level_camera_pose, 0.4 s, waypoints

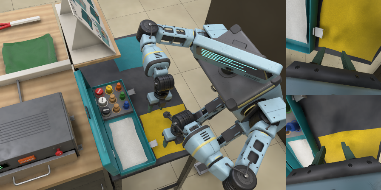R 117 1206 732, -12 99 -5, 92 13 36, 51. L 185 1205 545, -12 99 -4, 93 13 35, 51. Base. Camera 1278, 4 83 56, 100 -5 0
R529802433488599495592513536051 L546801386488599496593513535051 B500500500

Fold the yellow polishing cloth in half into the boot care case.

R542807438500600500593500536051 L558807391499600500594500534051
